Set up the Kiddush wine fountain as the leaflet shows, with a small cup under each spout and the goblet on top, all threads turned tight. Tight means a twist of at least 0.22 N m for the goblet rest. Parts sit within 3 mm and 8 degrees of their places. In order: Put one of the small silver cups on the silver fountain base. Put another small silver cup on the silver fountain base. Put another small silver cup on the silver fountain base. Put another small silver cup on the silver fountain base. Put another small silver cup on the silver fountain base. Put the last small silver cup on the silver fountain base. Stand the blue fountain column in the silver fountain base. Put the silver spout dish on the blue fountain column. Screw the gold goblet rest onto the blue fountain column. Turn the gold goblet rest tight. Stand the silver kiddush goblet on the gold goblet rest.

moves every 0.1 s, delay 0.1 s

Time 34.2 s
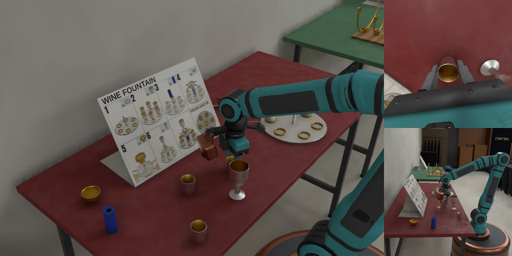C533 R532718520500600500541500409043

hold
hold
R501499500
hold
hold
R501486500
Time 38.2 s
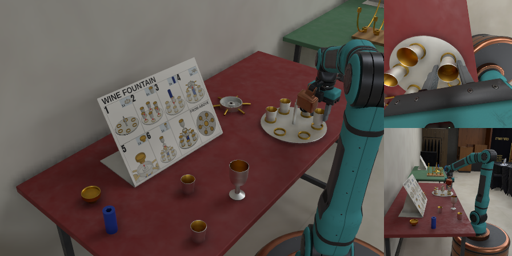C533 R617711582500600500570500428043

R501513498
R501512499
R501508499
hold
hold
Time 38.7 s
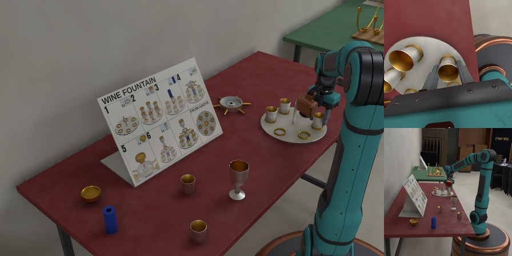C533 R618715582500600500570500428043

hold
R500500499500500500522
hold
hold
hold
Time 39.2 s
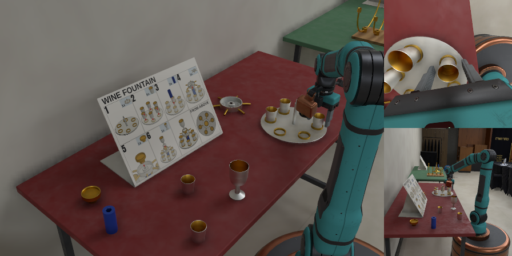C533 R617716582500600500570500428065

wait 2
R501485499
R500469499
R497448496
R492435493
R482436486
R470445478
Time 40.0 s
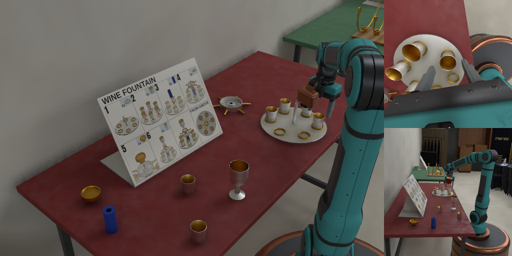C533 R616700581500600500570500428065

R456463468
R444478459
R436489453
R431496450
R429499449
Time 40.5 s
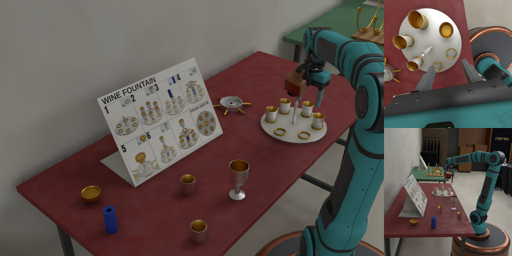C533 R596688567501600500569499428065

R429500448
R431500449
R432500450
R434500452
R436500454
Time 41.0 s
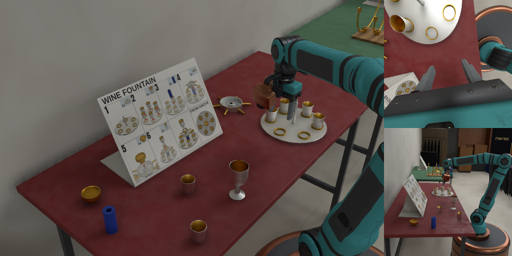C533 R568687547501600500569499428065

R437500454
R437500455
R437500454
R436500454
R435500453
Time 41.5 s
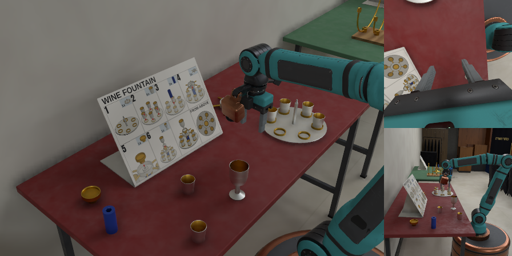C533 R542687530501600500569499428065

R434500452
R432500451
R431500451
R430501450
R436506454
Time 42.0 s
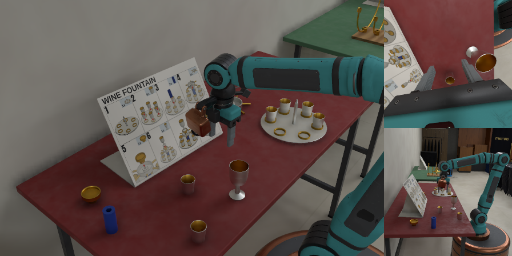C533 R516687511501600501569500428065

R445513460
R459528469
R471542478
R483546487
R491541493
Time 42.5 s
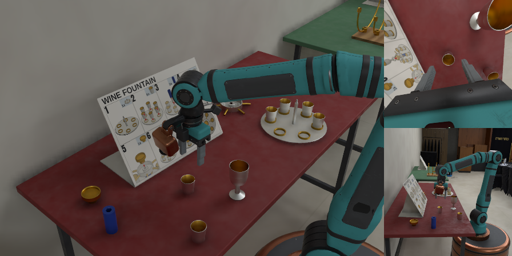C533 R497697497501600500570499428065

R497527497
hold
hold
hold
hold
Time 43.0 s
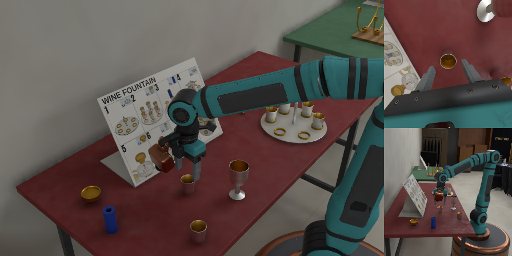C533 R495705496500600500570500428065

hold
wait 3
R501517499
R502533499
R502538500
R502530500
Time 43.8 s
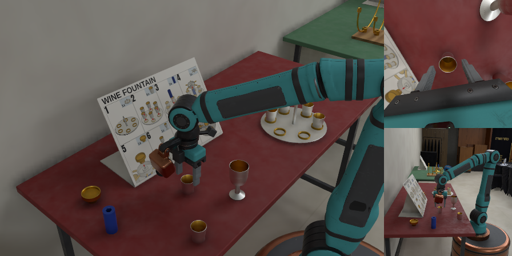C533 R495713496500600500570499428065

R501517500
hold
hold
hold
R501499500500500500465
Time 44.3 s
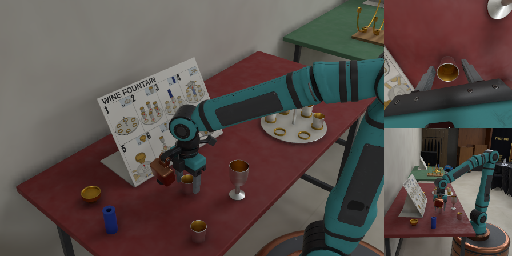C533 R495718496500600500570500428065

hold
hold
hold
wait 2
R503487502
R508476506
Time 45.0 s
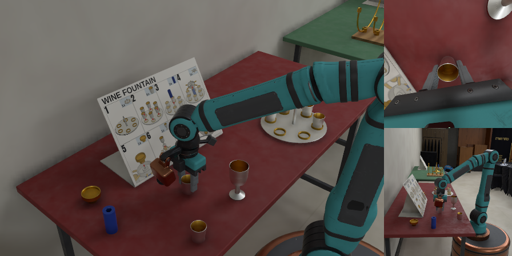C533 R496717496500600500570499428042

R522469518
R536469532
R551475545
R560482553501500500500
R565488557
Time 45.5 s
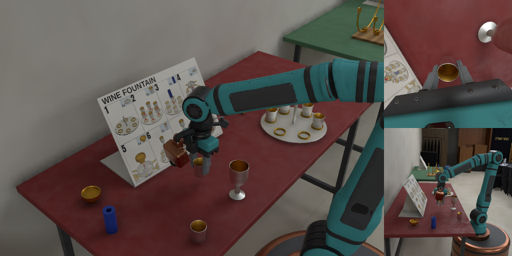C533 R510707509499600499570500428042

R566493558
R566495558
R564496557
R564496556
R564496556
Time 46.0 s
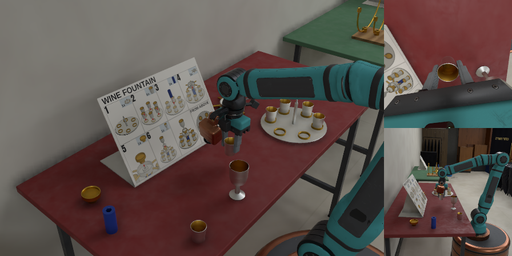C533 R535705532499600499570500428042

R564496556
R565497557
R566497558
R568498559
R567501558
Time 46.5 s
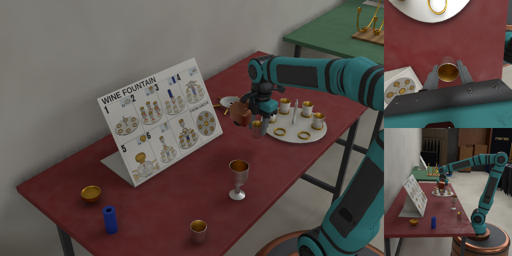C533 R560704555499600499570500428042

R563506555
R553513546
R537520531
R522519518
R510514508
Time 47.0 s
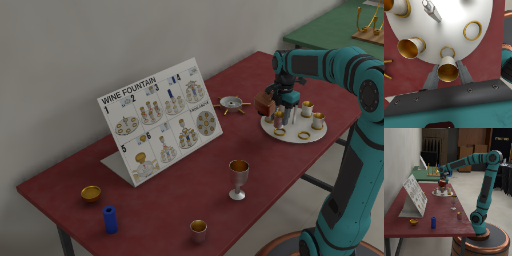C533 R579708571499600499570500428042

hold
hold
hold
R501499499
R501499499
R501504499
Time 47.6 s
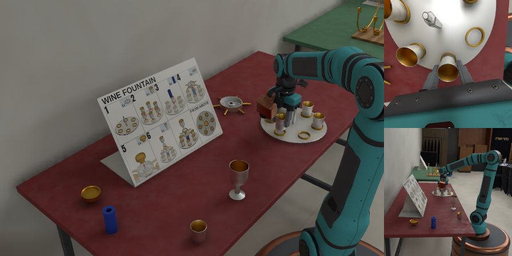C533 R580711573500600500570500428042

R501509499
R501513499
R501513498
hold
R500504499
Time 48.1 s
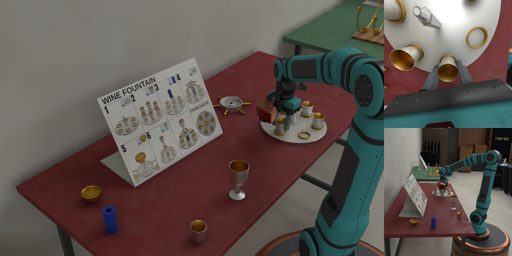C533 R580715573500600500570500428042

hold
hold
R500500499500500500522
hold
hold
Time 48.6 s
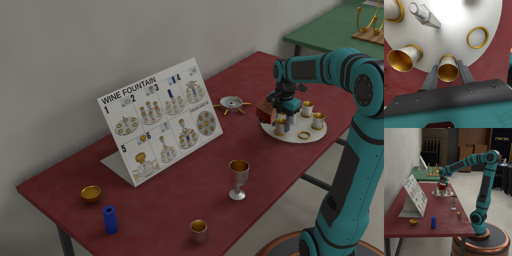C533 R580716573500600500570499428064

hold
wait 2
R501483499
R500467499
R498445495
R494432488
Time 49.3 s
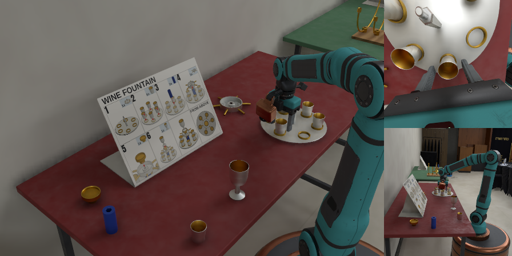C533 R580710573500600500570500428064

R486434475
R478446462
R468465446
R460481435
R456492427
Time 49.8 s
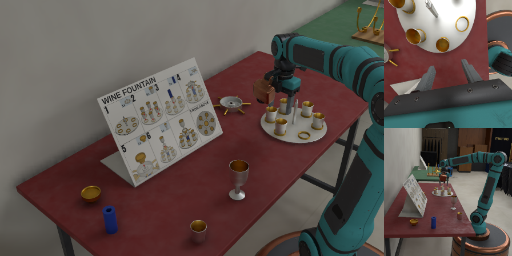C533 R572689560501600500570500428064

R454498424
R456500426
R458500430
R461500434
R463500437
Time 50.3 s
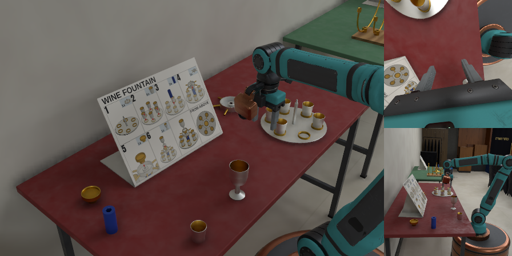C533 R556687534501600501569500428064

R463500439
R464500441
R464500441
R465501442
R465500442
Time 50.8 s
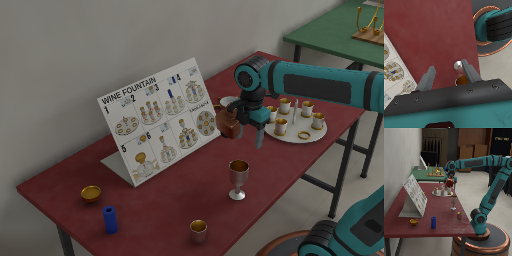C533 R539687507501600501570500428064

R465500442
R465500442
R464501441
R463501440
R461501437
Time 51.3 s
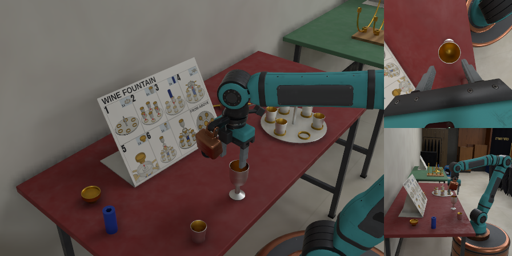C533 R525687484501600501570500428064

R459500433
R458502431
R460506434
R465516442
R474533455
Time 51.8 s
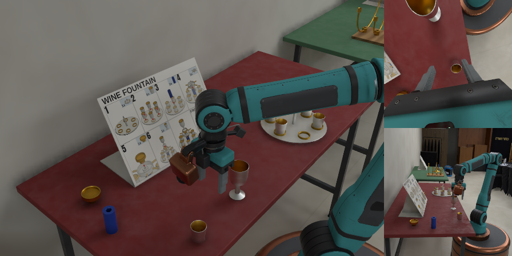C533 R509688459501600501570500428064

R482545469
R490546482
R496538491
R499523496
hold
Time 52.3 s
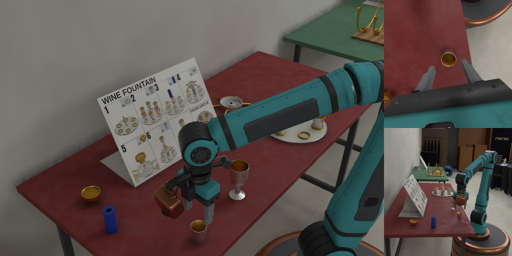C533 R503703449501600500570500428064

hold
R501501500
hold
hold
hold
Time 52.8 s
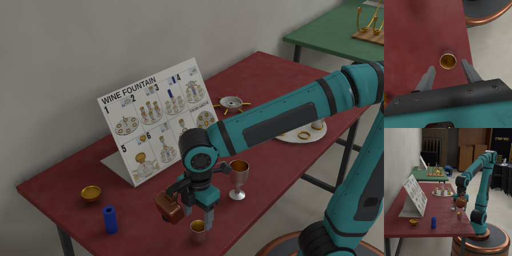C533 R503706448500600500570500428064

hold
R501499501
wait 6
R501517500
R502533500
R502538500
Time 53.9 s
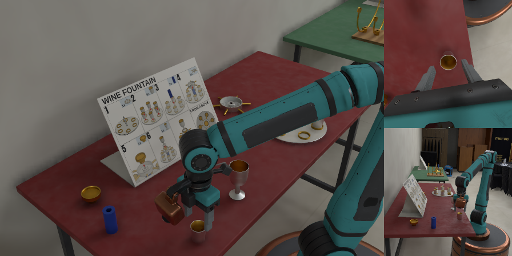C533 R503710449500600500570500428064

R502530500
R501516500
hold
R501502500
hold
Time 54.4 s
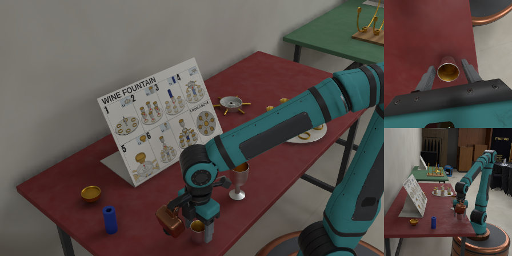C533 R503718449500600500570500428064

R501499499500500501465
hold
hold
R501499500500500500500
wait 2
R504487502
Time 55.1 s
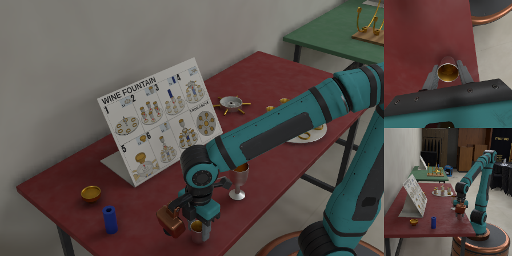C533 R503718448500600500570500428042

R510476505
R528468513
R547469522
R565476531
R576483537
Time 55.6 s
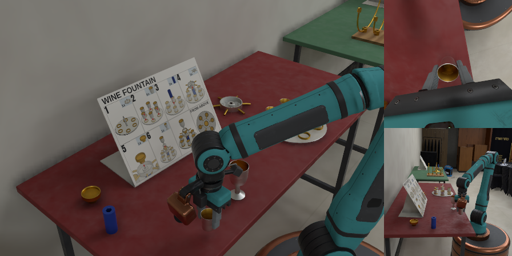C533 R515708454500600499570500428042

R582490539
R583494540
R576497537
R566498534
R557498532
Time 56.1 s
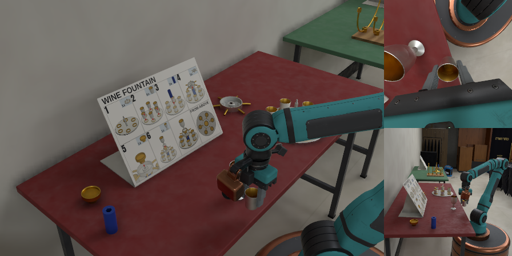C533 R546705470499600499570500428042

R547498530
R539499527
R533499526
R530499525
R529499525
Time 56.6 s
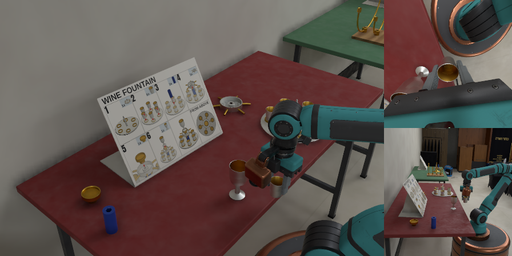C533 R562705481499600499570500428042

R527499526
R525499527
R523499527
R522499528
R522499528
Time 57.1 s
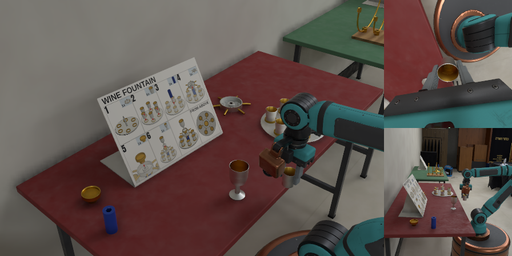C533 R572704491499600499570500428042

R522499530
R522499533
R522499535
R521498537
R522498538
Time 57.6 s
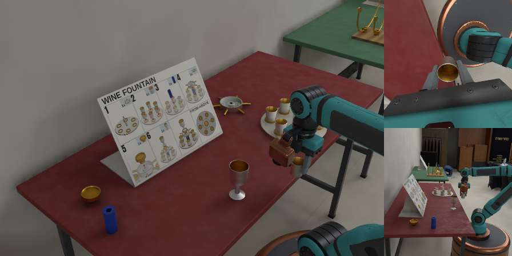C533 R581704503499600499570500428042

R523498547
R525498557
R526498567
R526498578
R527499586
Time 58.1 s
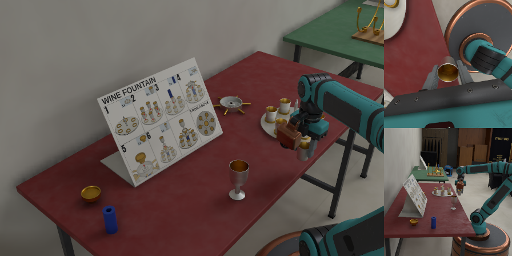C533 R590703525499600499570500428042

R527499591
R527502590
R525507585
R521514573
R515520552
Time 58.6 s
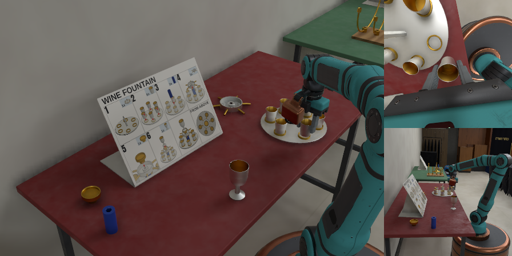C533 R599705559499600499570500428042

R510521531
R505515515
hold
hold
hold
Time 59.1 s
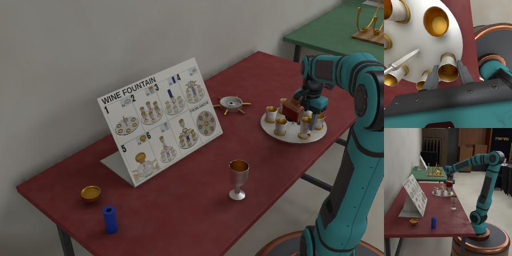C533 R601710567500600500570500428042

hold
R501505499
R501511498
R501514498
R501513499
hold
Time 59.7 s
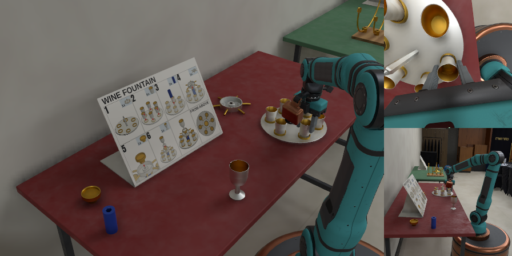C533 R602714567500600500570500428042

R501504499
hold
hold
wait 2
R501500499500500500522
hold
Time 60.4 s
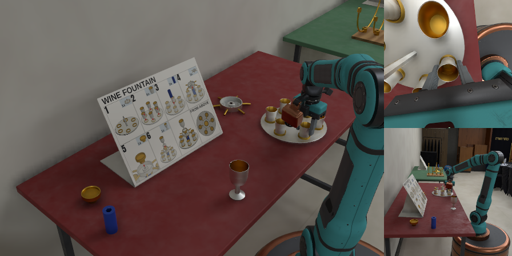C533 R602716567500600500570500428042

hold
hold
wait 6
R500484499
R499467498
R493448494
